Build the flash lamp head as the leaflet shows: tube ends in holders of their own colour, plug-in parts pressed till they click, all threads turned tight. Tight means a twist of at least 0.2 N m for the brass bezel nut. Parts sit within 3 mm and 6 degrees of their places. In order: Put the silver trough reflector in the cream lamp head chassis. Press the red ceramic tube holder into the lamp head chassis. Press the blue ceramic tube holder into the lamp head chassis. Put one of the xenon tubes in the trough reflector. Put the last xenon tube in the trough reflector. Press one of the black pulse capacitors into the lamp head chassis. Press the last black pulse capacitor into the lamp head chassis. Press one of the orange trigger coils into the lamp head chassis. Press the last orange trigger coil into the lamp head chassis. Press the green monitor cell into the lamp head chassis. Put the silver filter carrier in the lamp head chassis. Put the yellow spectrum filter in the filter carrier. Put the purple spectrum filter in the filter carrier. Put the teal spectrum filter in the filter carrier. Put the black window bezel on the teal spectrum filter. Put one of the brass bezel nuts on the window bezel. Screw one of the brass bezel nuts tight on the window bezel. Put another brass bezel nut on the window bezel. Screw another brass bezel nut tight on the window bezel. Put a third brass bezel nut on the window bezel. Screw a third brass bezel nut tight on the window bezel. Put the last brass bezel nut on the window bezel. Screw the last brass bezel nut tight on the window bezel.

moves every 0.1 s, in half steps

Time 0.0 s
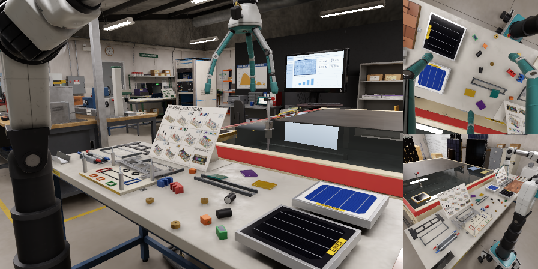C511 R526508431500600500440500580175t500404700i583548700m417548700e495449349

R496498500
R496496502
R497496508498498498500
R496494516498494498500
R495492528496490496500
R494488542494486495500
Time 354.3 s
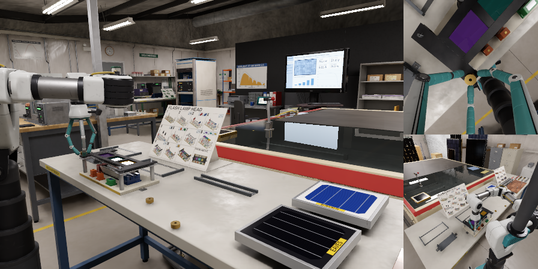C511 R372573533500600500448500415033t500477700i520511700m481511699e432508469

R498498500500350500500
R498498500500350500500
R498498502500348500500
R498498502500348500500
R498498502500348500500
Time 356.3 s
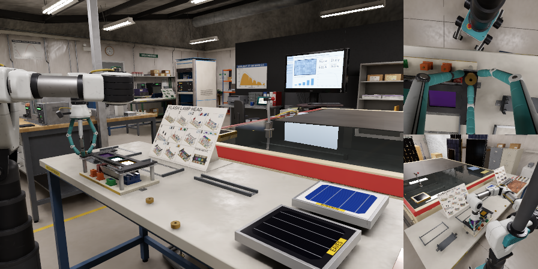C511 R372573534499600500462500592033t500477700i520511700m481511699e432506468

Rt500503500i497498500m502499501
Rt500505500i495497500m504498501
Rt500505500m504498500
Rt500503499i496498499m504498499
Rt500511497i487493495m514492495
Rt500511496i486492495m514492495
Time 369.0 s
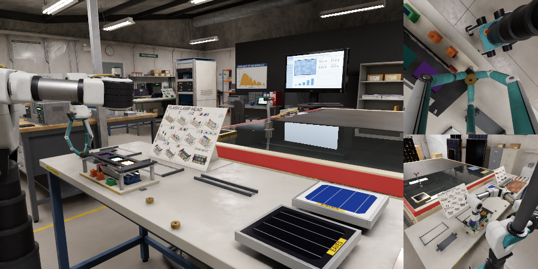C511 R372573534500600500417500555020t500484698i514508699m486509699e432510469

Rt500499500i501501500m499500500
Rt500498500i501501500m499500500
Rt500497500i502501500m498500500
Rt500497500i502501500m498500500
R498498502m498500500
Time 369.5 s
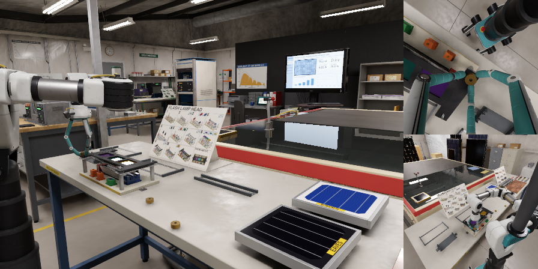C511 R372573533500600500423500564027t500480699i517510699m483510699e432510468

Ri502501500
Rt500499500i502501500m498501500
hold
Rt500498501
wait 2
R498498502500454500500i501500500
R498498502500408500500
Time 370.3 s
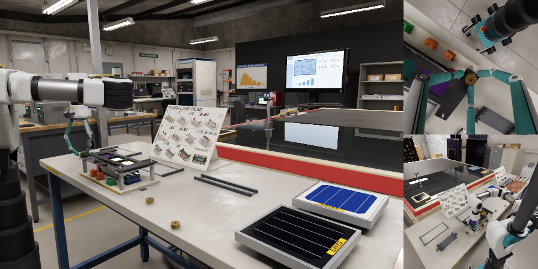C511 R372573533500600500423500563032t500477700i519511699m480511699e432510469

R498498500500370500500
R496498500500356500500
R496500500500350500500
R496500502500348500500
R498500502500348500500
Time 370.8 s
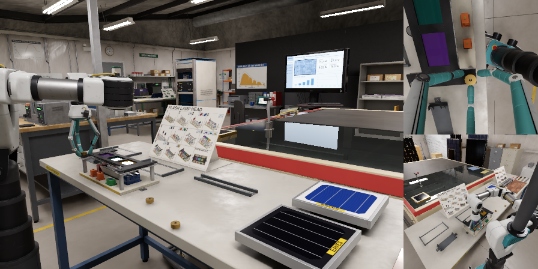C511 R372573533500600500404500470033t500477700i520511699m480511699e432509468

R498498502500350498500
R498498502500350498500
R496498502500348500500
R496498502500348500500
R498498502500348500500
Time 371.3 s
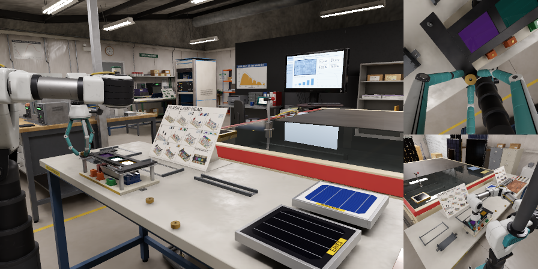C511 R372573534500600500477500403033t500477700i520511699m480511699e432508468

R498498500500350500500
R498498500500350500500
R498498500500348500500
R498498502500348500500
R498498502500348500500
